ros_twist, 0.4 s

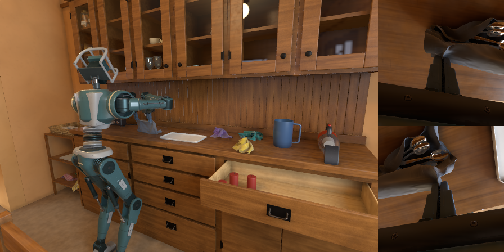R 451 -42 315, 16 0 -99, 1 -100 0, 2. L 452 127 314, 16 -1 -99, 0 -100 1, 2. Base. Camera -770 -1289 599, 80 56 -20, 57 -82 -3

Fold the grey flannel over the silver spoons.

right_twist: {linear: {x: 0.035, y: 0.001, z: 0.042}, angular: {x: -0.01, y: -0.40, z: 0.00}}
right_gripper: {position: 0.003}
left_twist: {linear: {x: 0.035, y: 0.000, z: 0.041}, angular: {x: 0.01, y: -0.40, z: 0.00}}
left_gripper: {position: 0.003}
cmd_vel: {linear: {x: 0.000, y: 0.000}, angular: {z: 0.000}}
